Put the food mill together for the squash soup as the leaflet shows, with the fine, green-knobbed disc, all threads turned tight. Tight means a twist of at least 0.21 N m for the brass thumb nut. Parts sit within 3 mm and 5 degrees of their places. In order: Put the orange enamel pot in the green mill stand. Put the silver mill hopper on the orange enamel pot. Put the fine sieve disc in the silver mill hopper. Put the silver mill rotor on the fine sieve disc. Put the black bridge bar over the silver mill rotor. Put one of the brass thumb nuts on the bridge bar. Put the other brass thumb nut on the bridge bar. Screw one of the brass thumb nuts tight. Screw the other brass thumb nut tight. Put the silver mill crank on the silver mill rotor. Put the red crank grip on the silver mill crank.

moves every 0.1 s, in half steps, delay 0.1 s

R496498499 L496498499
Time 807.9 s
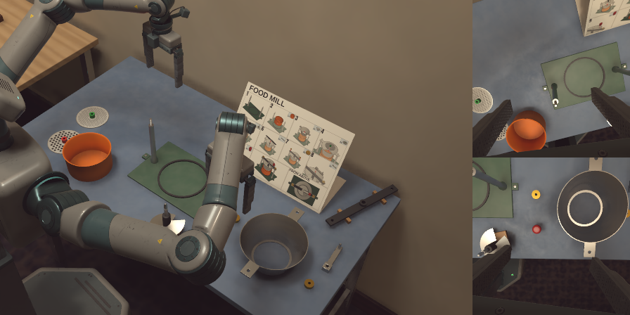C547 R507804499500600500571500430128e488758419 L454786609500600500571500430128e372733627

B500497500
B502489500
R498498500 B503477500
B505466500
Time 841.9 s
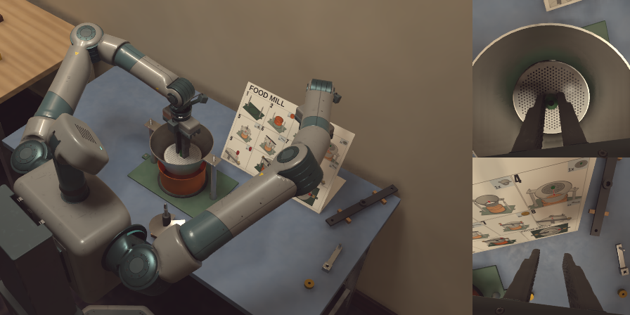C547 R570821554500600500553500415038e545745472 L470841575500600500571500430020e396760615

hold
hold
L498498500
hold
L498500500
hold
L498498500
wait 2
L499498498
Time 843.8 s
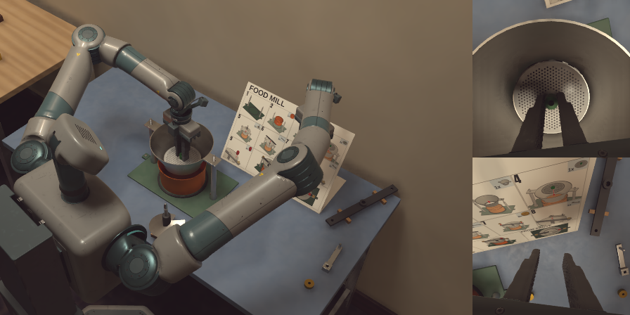C547 R570821554500600500553500415038e545746472 L469845575499600500571501430020e396762615

L498512500
L498510500
L498506500
hold
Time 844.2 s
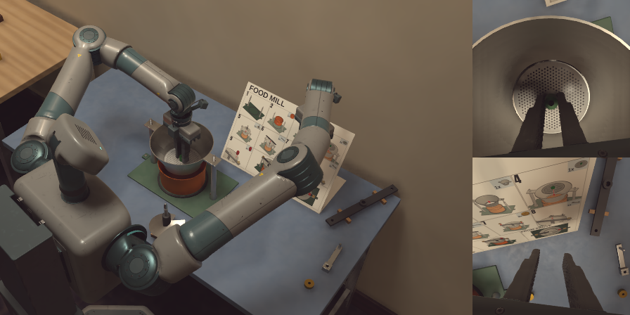C547 R570821554500600500553500415038e545746472 L469847575499600500571501430021e397763615

hold
L498498500
hold
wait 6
L499498498500500500519
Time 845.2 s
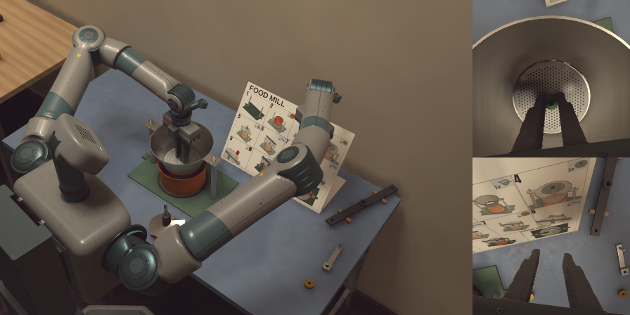C547 R570821554500600500553500415038e545746473 L469847575499600500571501430020e396763615

hold
hold
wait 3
L499490498
L499478498500498500500
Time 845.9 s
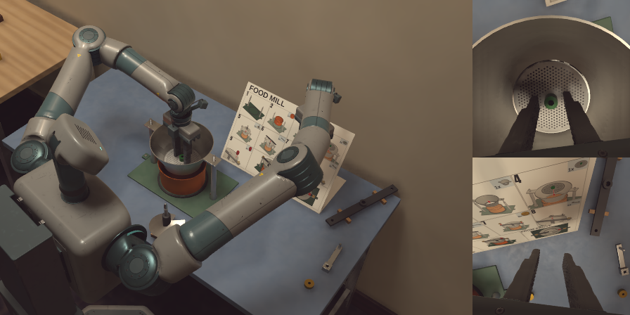C547 R570821554500600500553500415038e545746473 L469847575499600500571500430039e396763615

L499450496500492500500
L497420487500482500500
L493392461500456500500e497430477
L489378427500430500500e507408463
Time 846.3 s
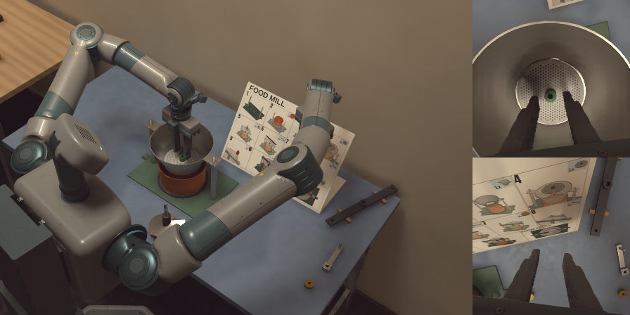C547 R570821555500600500553500415038e545746473 L469839574499600500575500434039e396760614

L482386395500406500500e518394451
L478406371500394500513e527388439
L473440358500388500500e537384425
L471472349500386500500e548388415
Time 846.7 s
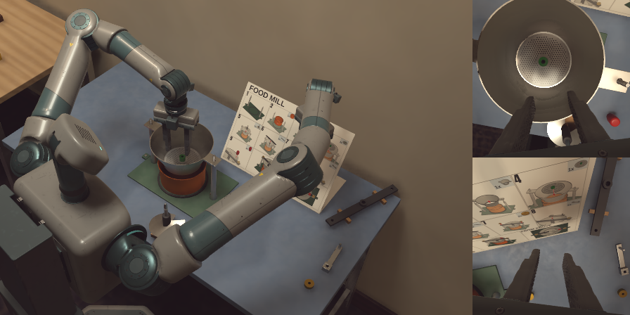C547 R570820554500600500553500415038e545746473 L467821558500600500598500479052e397743607

L470504346498388500500e560400406
L470528346498390500500e572412398
L471548357498398500500e579428396
L475560376498412501500e582446401
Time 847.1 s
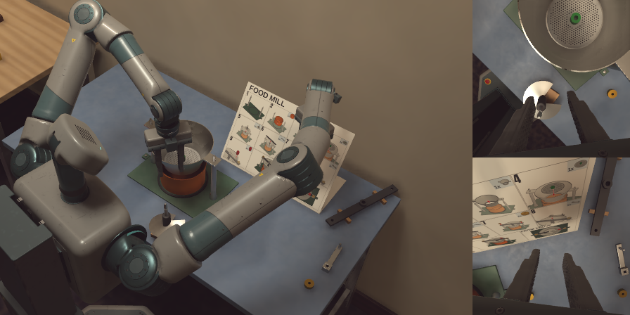C547 R570821554500600500553500415038e545746473 L463822534500600501592499540052e406725592

L481562411498434500500
L487554445498460500500
L492538473498480500500
hold
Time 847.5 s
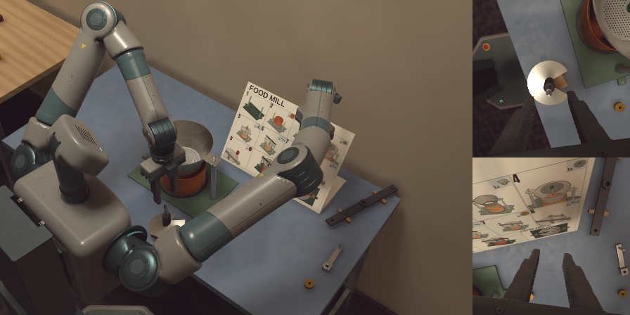C547 R570821554500600500553500415038e545746473 L460831519500600501572499570052e418717577

L497508497
hold
hold
hold
L497504497
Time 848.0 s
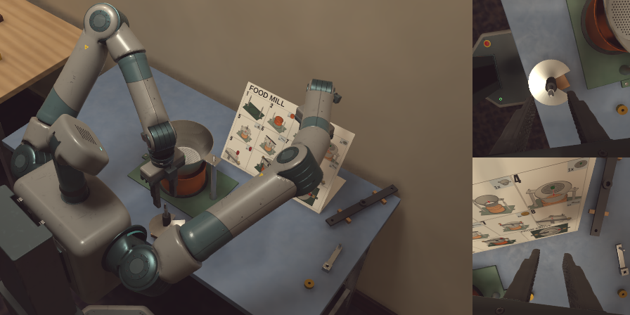C547 R570821554500600500553500415038e545746473 L460833519500600500570500571052e420717576

L497514497498500500500
L495532497
L496550499
L496564499
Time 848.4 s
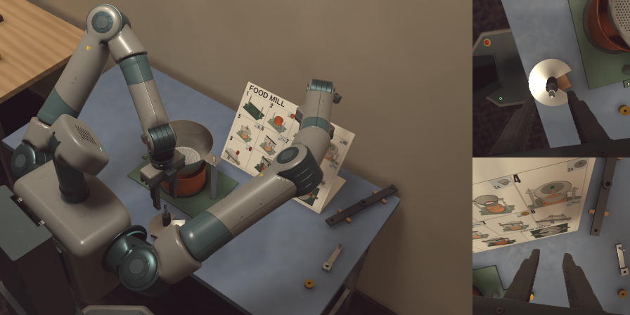C547 R570821554500600500553500415038e545746473 L460836518500600499570501571052e422718576

L498572500e552530488
L498574500e555532487
L498572500
L496562499500500498500
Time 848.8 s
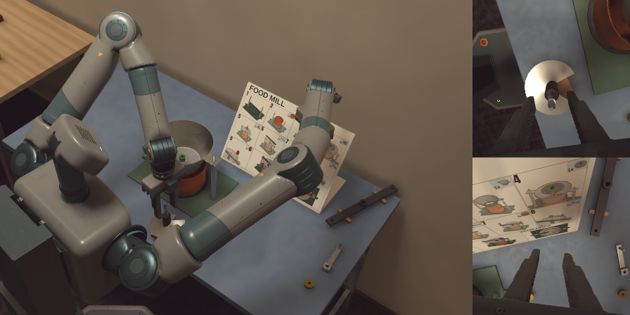C547 R570821554500600500553500415038e545746473 L460848519500600499570501571052e429723574

L498552500
L498536500
L498524500
hold
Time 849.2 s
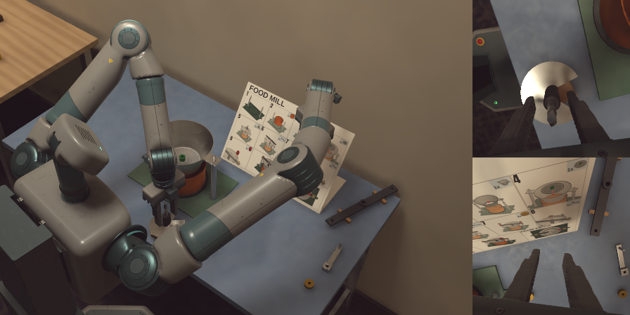C547 R570821554500600500553500415038e545746473 L460856518500600500570500571052e436727573

hold
hold
L498500500500500500460
L498500500500500500460
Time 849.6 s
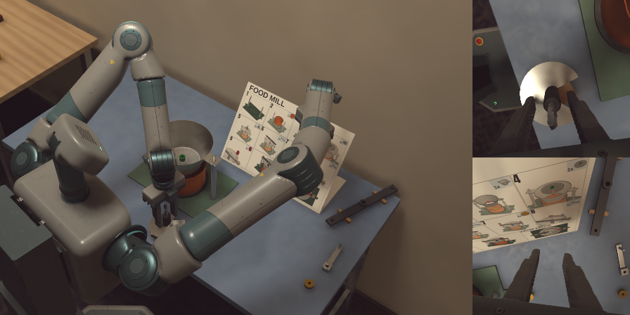C547 R570821554500600500553500415038e545746473 L460857518500600500570500571052e437728573

L498500500500500500460
L496498499500500500475
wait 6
L496498501
hold
hold
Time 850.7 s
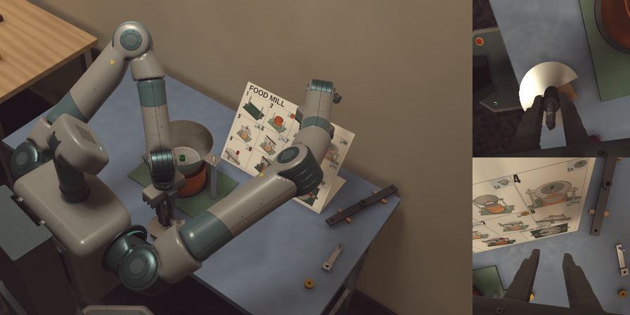C547 R570821554500600500553500415038e545746473 L460857518500600500570500571026e437728573

L498488500
L498474500
L498442500500504500500
L498410501500512500500e433458521
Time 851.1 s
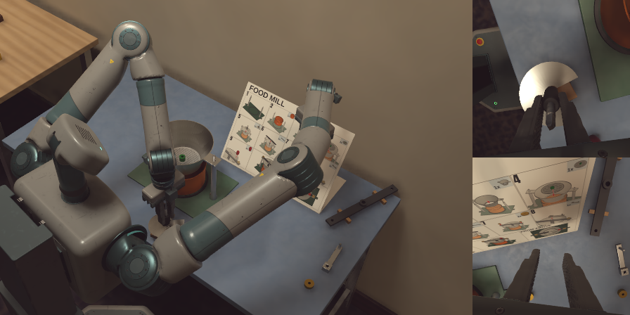C547 R570821554500600500553500415038e545746473 L460856519500600500570500571026e436728573

L496374509500526500500e405452536
L496350517500542500500e389460551
L495336530500560500500e381478566
L497336545500572500500e386496571
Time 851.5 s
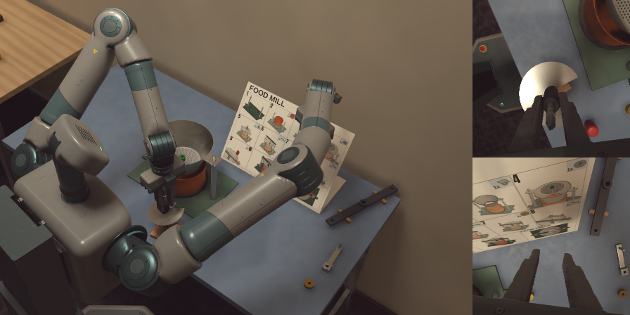C547 R570821554500600500553500415038e545746473 L460839520500600500578500563026e423720577

L498348567500586502500e396520582
L502366591500596502500e407542586
L508400619500606502500e421568594
L513438641502610500500e434588593
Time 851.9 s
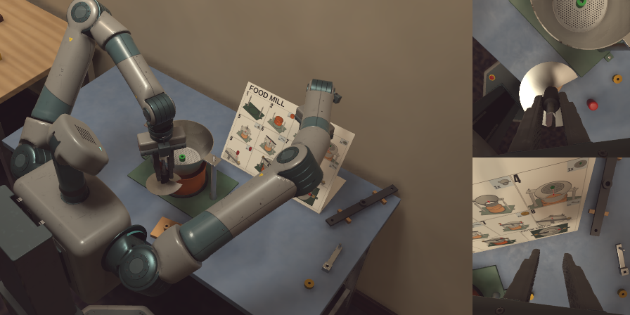C547 R570820554500600500553500415038e545746473 L460814529500600499597500523026e405721589

L517480657502610500500e447604592
L521518659502608500500e461612583
L527556651502604500500e476616574
L531584635502598500500e491618564
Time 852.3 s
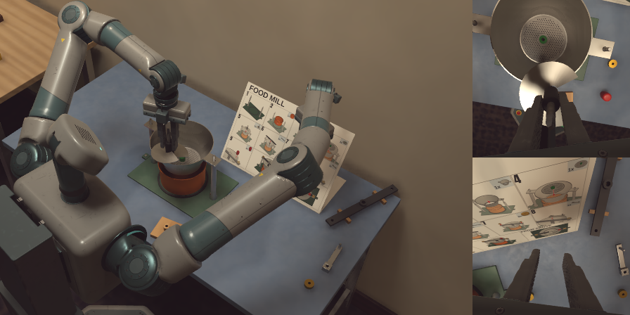C547 R570821554500600500553500415038e545746473 L462807552500600499593499463026e394736604

L531598608504584499500e500606549
L528598581504568499500e507592537
L519580550504546499500e509566523
L510560527502526499500e507544514
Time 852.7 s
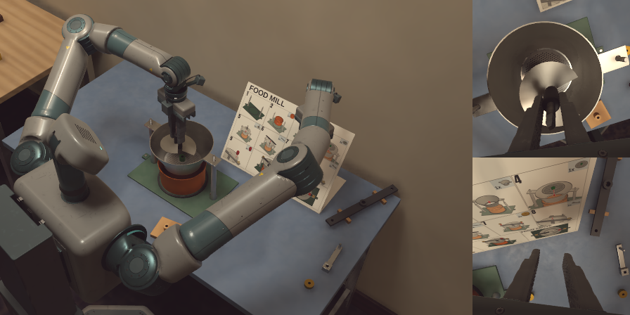C547 R570821555500600500553500415038e545746472 L467821572500600499564500423026e393753613

L503534511
L501516502
hold
hold
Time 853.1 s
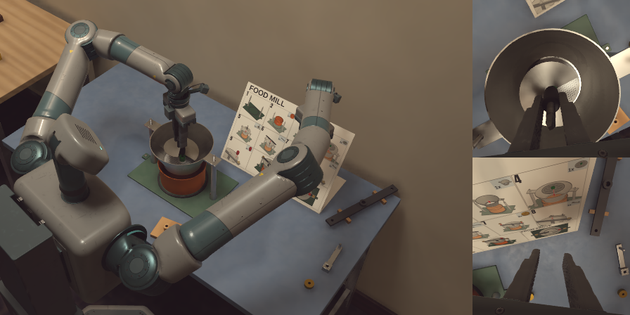C547 R570820554500600500553500415038e545746472 L468829576500600500555500416026e393758614

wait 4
L500496498
hold
hold
hold
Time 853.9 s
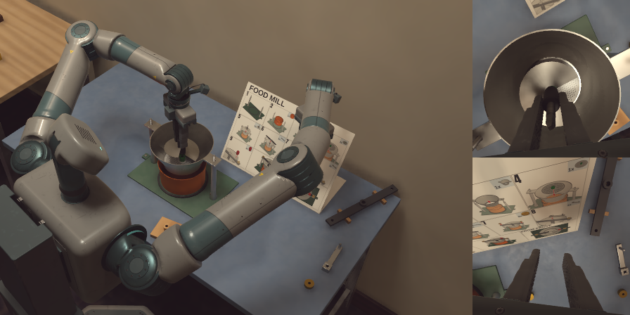C547 R570821554500600500553500415038e545746472 L469829575500600500555500416026e393758614

L499498498
L499502498
L499504496501500502500
L499508496
L499510496
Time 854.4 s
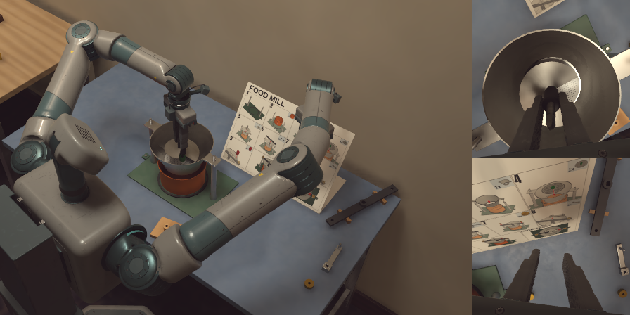C547 R570821554500600500553500415038e545746473 L469830575500600500555501416026e394758614

L499512498500500502500
L499512498
L499510498
L499510498
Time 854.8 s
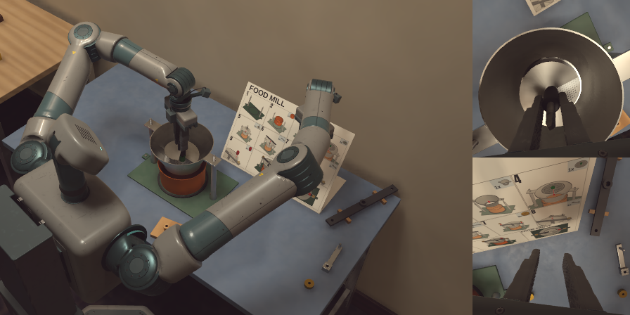C547 R570821554500600500553500415038e545746473 L469832575498600500555501416026e395759614

L499512498
L499512498
L498512500
L499512498
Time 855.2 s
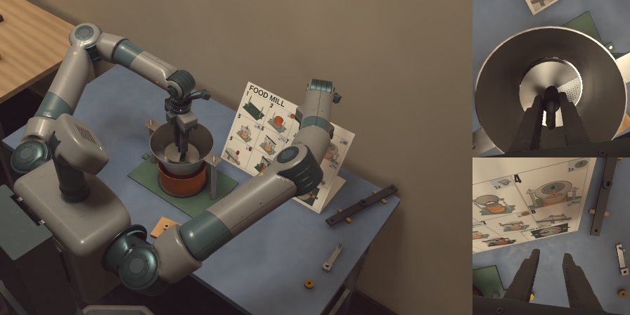C547 R570821554500600500553500415038e545746472 L469834575498600500555501416026e395761615

L498510500
L499508498
hold
hold
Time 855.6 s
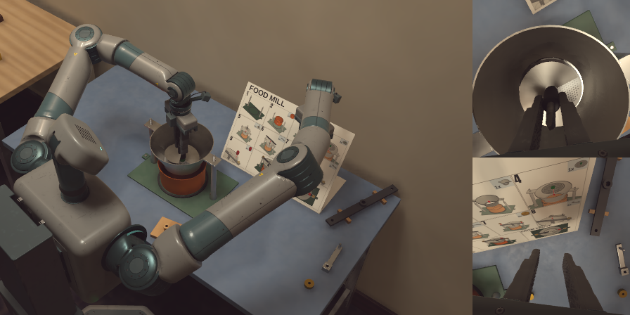C547 R570820554500600500553500415038e545746472 L469836575499600500555501416026e395762615

hold
L498498500
hold
hold
hold
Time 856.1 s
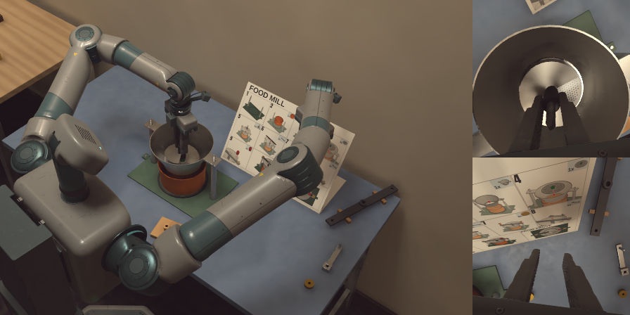C547 R570821554500600500553500415038e545746473 L469836575498600500554501416026e395762615

hold
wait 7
L499498498500500500519
hold
hold
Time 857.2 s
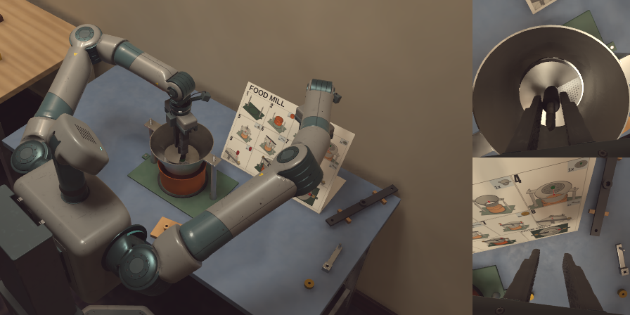C547 R570821554500600500553500415038e545746473 L469836575498600500555501416045e395762615

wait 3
R511504490e510520500 L499492498
R527510482e520534495 L499480498
R556526466 L500454498
R582538452 L500426498
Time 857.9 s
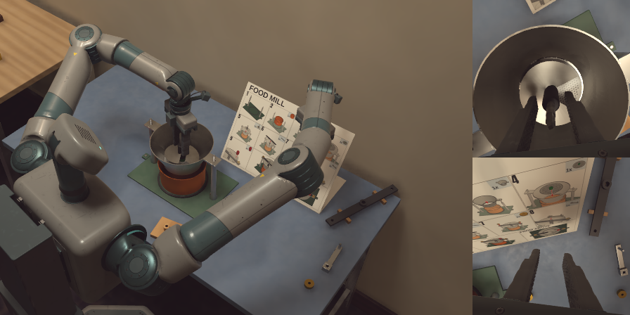C547 R571821554500600500553500415038e546747472 L469835575498600500555501416045e395761615

R606552437503500497500 L501404496
R621562435506500491518e534552463 L500394498500494500500
R632572442511500482500e533550457 L506402510500470500500e497446479
R636582457517502471500 L513416524500440500500
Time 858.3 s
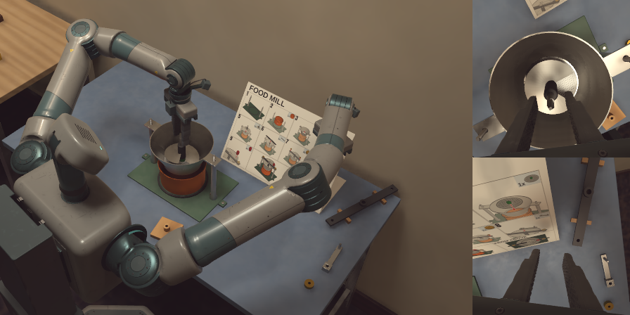C547 R587829546501600501553501415048e552755466 L469822575499600500555501416045e394755613

R632594483521502464500e534568461 L522442545500410500500
R622602507522500462500e527576476 L530466561500390500500
R601602525521500466500 L537488577502380499500
R577592529515500473500 L539502584502376499500
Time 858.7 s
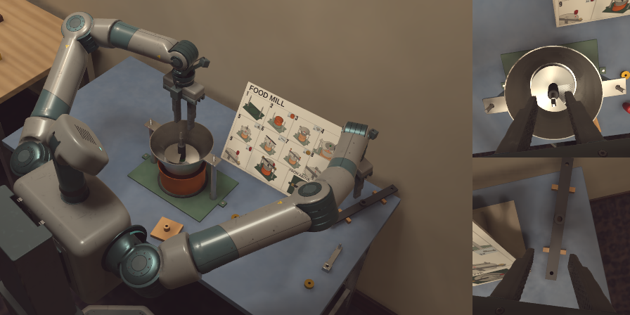C547 R608843541517598511553500415056e557764459 L472810581499600499584501446045e393748610

R550570524511500482500 L542510589502376499500e518494492
R527546517507500489500 L544516591502374499500e525498492
R512524509 L545520595502374499500e531500491
L546524600502374499500e539508493
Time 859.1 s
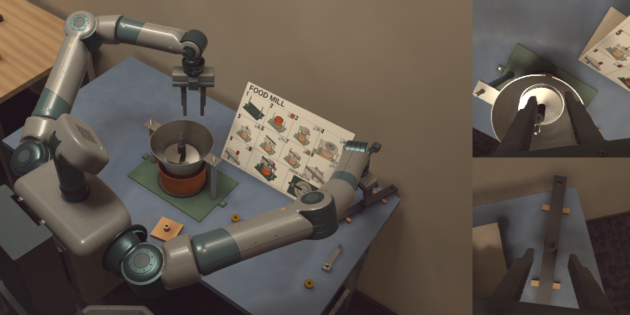C547 R619857545528594517553500415056e559774461 L479812595499600499599501513045e395746609

L550528607502376499500e547512491
L553532612502378499500
L553532610502390499500
L549530603504408499500
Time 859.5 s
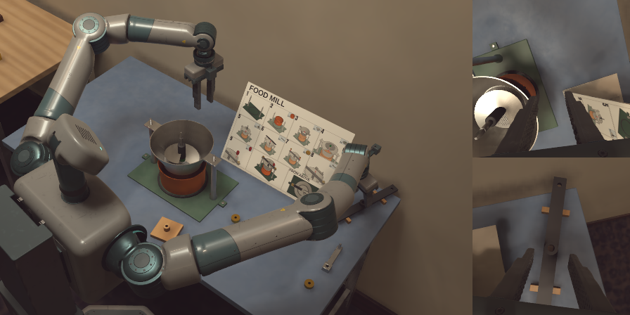C547 R620858546529594518553500415056e559775461 L487816612499600499567501574045e402747608

L538524579504438499500
L527518556504466499500
L515510530
hold
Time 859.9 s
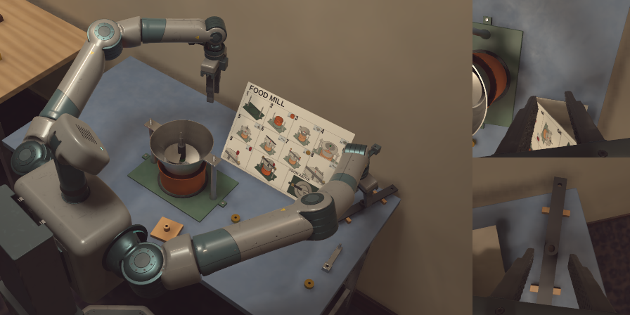C547 R620858546529594518553500415056e559775461 L494821626499600499531501595045e411751606

hold
L498498500500500498500
hold
hold
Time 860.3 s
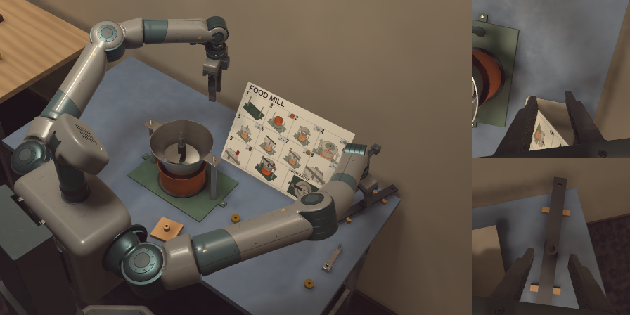C547 R620858546529594518553500415056e559775461 L495821628500600500529500596045e412752606

hold
R496498499
hold
R494498501
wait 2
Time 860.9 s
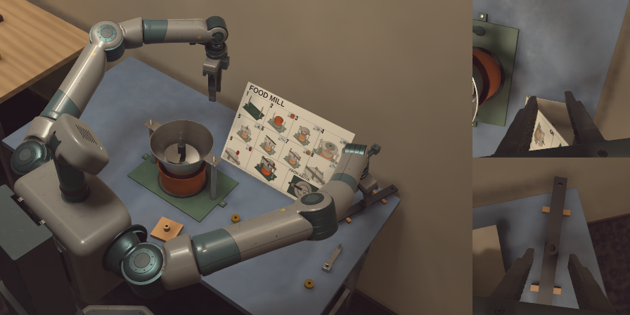C547 R620858546529594518553500415056e559775461 L495821628500600500529500596045e412752606

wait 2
R502504499
R508516502
R513536505
R516552510
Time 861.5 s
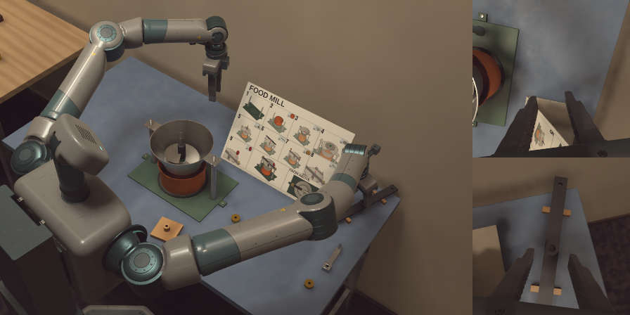C547 R620859546529594518553500415056e559775461 L495821628500600500529500596045e412752606

R518556511
R514554510500498498500
R511540507
R505526503
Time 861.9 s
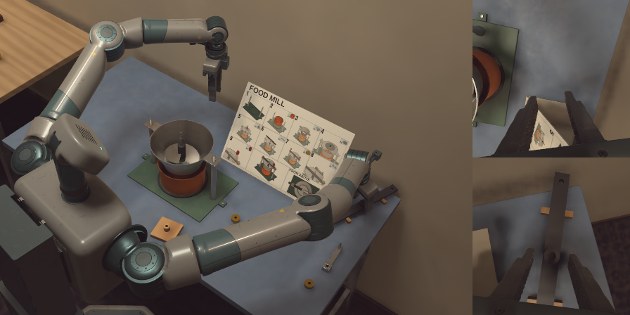C547 R623868548529594518553500415056e558783466 L495821628500600500529500596045e412752606

R503512503
R500504500
hold
R496498499500500500460
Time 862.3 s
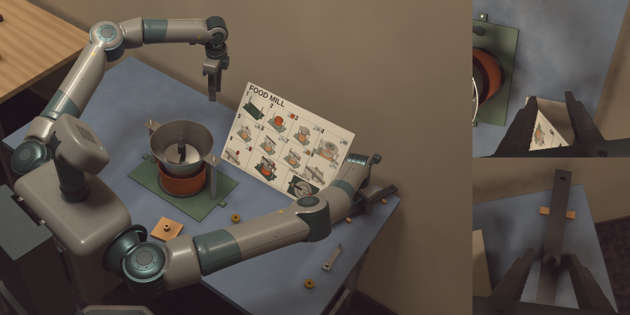C547 R624872549529594519553500415056e558786467 L495821628500600500529500596045e412752606

R497498497500500500460
R497496497500500500460
R497496497500500500490
R496496499500500500490
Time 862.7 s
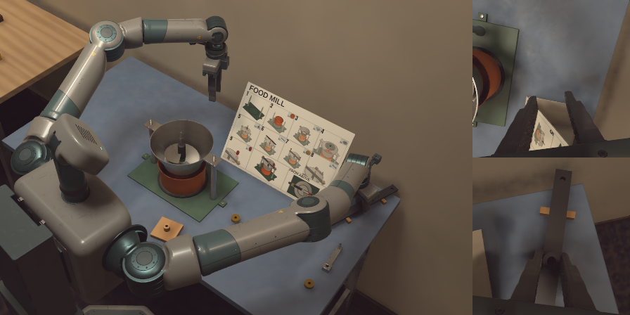C547 R624872549529594519553500415027e558786467 L495821628500600500529500596045e412752606

R498496500500500500490
hold
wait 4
R497486497
R495474497e498488510
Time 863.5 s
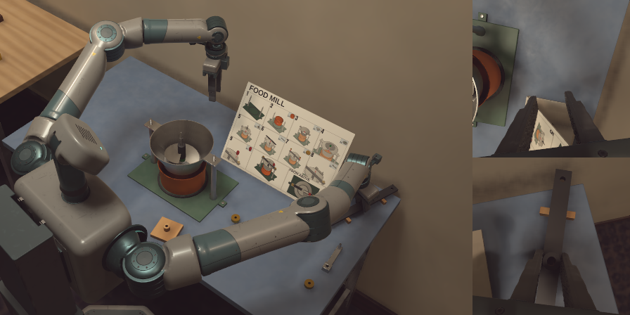C547 R624872549529594519553500415028e558786468 L495821628500600500529500596045e412752606

R483454492
R467438484
R440424469
R413420452
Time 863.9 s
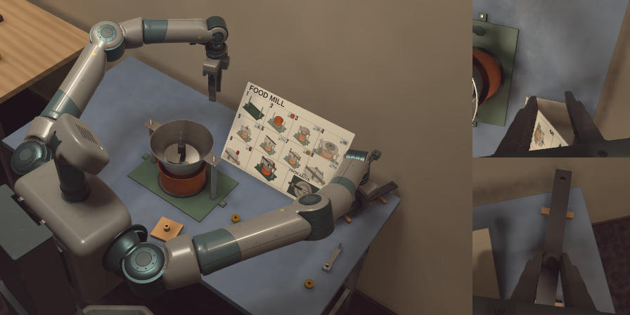C547 R622865547529594519553500415028e558781465 L495821628500600500529500596045e412752606

R391416440e512428400
R377414431
R369410431
R366408432498500501500
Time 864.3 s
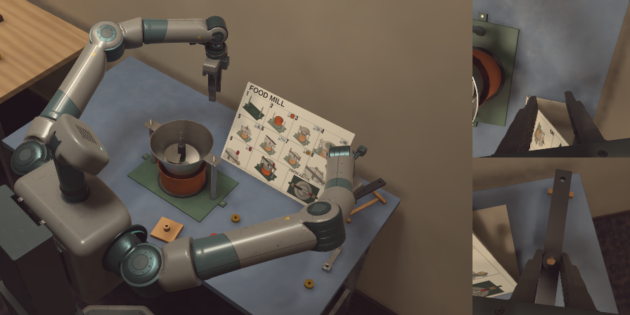C547 R605852538530593519553500415028e561768448 L495821628500600500529500596045e412752606

R362408440498496501500e487436425
R358410449498490501500e483438436
R353414468498476501500e481442450
R347420487498464501500
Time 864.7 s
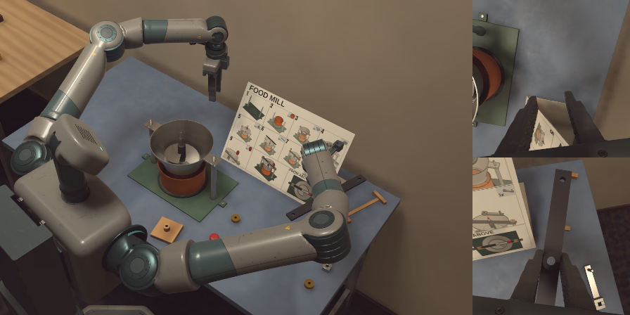C547 R583838529530593520556500417028e559757433 L495821628500600500529500596045e412752606

R342426513498450501500
R340434533498440501500
R339442551497434503500e485464535
R340446566500428502500e484466556
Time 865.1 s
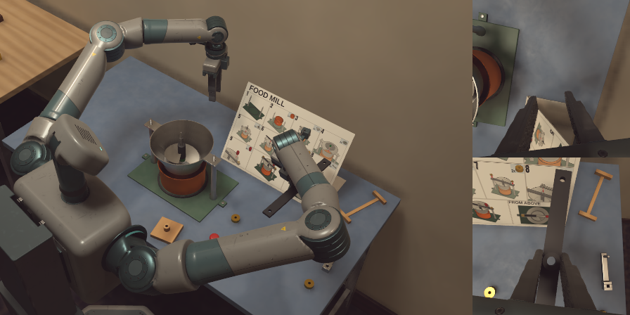C547 R559826530523594526576499435028e556749429 L495821628500600500529500596045e412752606

R341450577500426502500e485472570
R342454583500422502500e484478583
R343458587500422502500e483486595
R344462590500420502500e481492602
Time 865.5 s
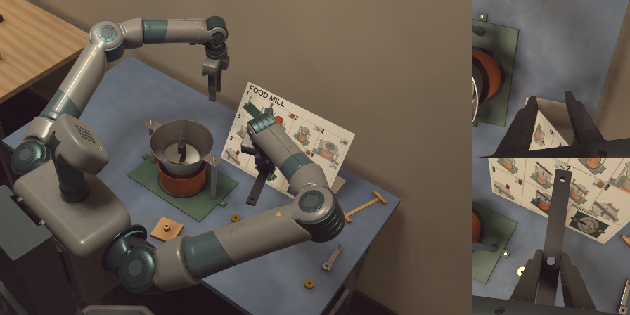C547 R534819542510594532596499471028e554744439 L495821628500600500529500596045e412752606

R344466590501418502500e479500610
R344468590501416502500e473506617
R345472588501416502500e470514624
R343476585502416500500e464522631
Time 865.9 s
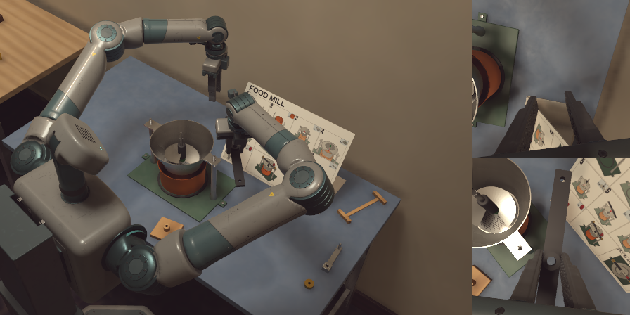C547 R509813556494594533599500517028e550742455 L495821628500600500529500596045e412752606

R342480583502416500500e457526634
R343486577502418500500e448530636
R356496568501424502500e446536627
R373506555501434502500e450540611
